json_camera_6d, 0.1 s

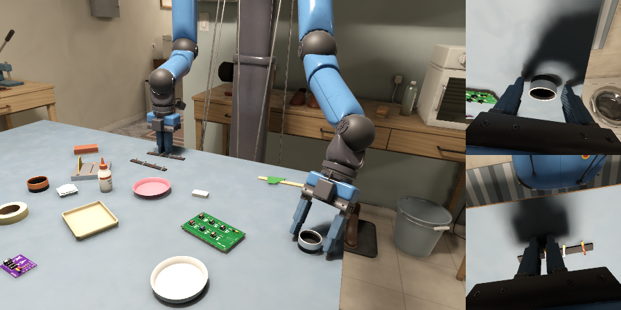R -222 -18 999, -5 91 40, 94 17 -28, 15. L 157 163 605, -38 92 1, 73 30 -62, 64. Base. Camera 406, 4 -92 -40
{"right": {"position": [-0.222, -0.018, 0.999], "rotation": [0.325, -0.368, 0.871, 0.945, 0.172, -0.280], "gripper": 0.015}, "left": {"position": [0.157, 0.163, 0.605], "rotation": [0.572, 0.229, 0.788, 0.726, 0.305, -0.616], "gripper": 0.064}, "base": [0.000, 0.000, 0.000]}

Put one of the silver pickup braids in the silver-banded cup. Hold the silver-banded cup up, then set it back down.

{"right": {"position": [-0.222, -0.018, 0.999], "rotation": [0.325, -0.369, 0.871, 0.945, 0.173, -0.280], "gripper": 0.007}, "left": {"position": [0.158, 0.162, 0.605], "rotation": [0.571, 0.228, 0.788, 0.728, 0.303, -0.615], "gripper": 0.041}, "base": [0.000, 0.000, 0.000]}
